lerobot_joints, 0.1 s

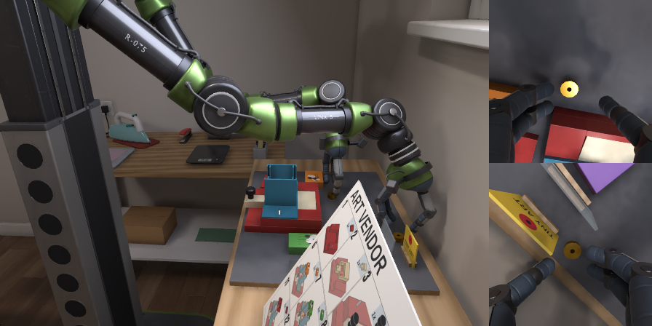R joints -15 39 47 -34 -63 -120, 728 -106 64, 0 0 -100, -81 59 0, 34, tips 0 -26 146, 12 26 146, -12 25 147. L joints -7 21 78 39 -89 106, 598 89 63, -1 0 -100, 10 -99 -1, 51, tips 0 41 146, 12 -26 147, -12 -26 147. Torso joints 730. Base. Camera 479 -817 506, -13 91 -39, 99 12 -5
{"right_j1.pos": -14.9, "right_j2.pos": 39.4, "right_j3.pos": 47.3, "right_j4.pos": -34.0, "right_j5.pos": -63.2, "right_j6.pos": -119.9, "right_grip.pos": 27, "right_thumb_x.pos": 0.0, "right_thumb_y.pos": -26.1, "right_thumb_z.pos": 145.5, "right_index_x.pos": 11.5, "right_index_y.pos": 25.6, "right_index_z.pos": 146.3, "right_middle_x.pos": -11.5, "right_middle_y.pos": 25.3, "right_middle_z.pos": 146.6, "left_j1.pos": -7.0, "left_j2.pos": 20.8, "left_j3.pos": 77.8, "left_j4.pos": 38.6, "left_j5.pos": -88.8, "left_j6.pos": 105.6, "left_grip.pos": 40, "left_thumb_x.pos": 0.0, "left_thumb_y.pos": 41.4, "left_thumb_z.pos": 145.9, "left_index_x.pos": 11.5, "left_index_y.pos": -26.3, "left_index_z.pos": 146.8, "left_middle_x.pos": -11.5, "left_middle_y.pos": -26.4, "left_middle_z.pos": 146.6, "t1.pos": 730.2, "forward.pos": 0.0, "left.pos": 0.0, "turn_left.pos": 0.0}

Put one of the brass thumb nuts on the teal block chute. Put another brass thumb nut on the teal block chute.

{"right_j1.pos": -14.9, "right_j2.pos": 39.4, "right_j3.pos": 46.8, "right_j4.pos": -34.2, "right_j5.pos": -62.5, "right_j6.pos": -119.4, "right_grip.pos": 27, "right_thumb_x.pos": 0.0, "right_thumb_y.pos": -25.3, "right_thumb_z.pos": 144.9, "right_index_x.pos": 11.5, "right_index_y.pos": 25.5, "right_index_z.pos": 146.4, "right_middle_x.pos": -11.5, "right_middle_y.pos": 25.8, "right_middle_z.pos": 146.5, "left_j1.pos": -7.1, "left_j2.pos": 20.7, "left_j3.pos": 77.5, "left_j4.pos": 38.6, "left_j5.pos": -88.2, "left_j6.pos": 105.3, "left_grip.pos": 32, "left_thumb_x.pos": 0.0, "left_thumb_y.pos": 29.4, "left_thumb_z.pos": 145.9, "left_index_x.pos": 11.5, "left_index_y.pos": -25.9, "left_index_z.pos": 146.9, "left_middle_x.pos": -11.5, "left_middle_y.pos": -26.1, "left_middle_z.pos": 146.8, "t1.pos": 730.3, "forward.pos": 0.2, "left.pos": 0.1, "turn_left.pos": 0.0}
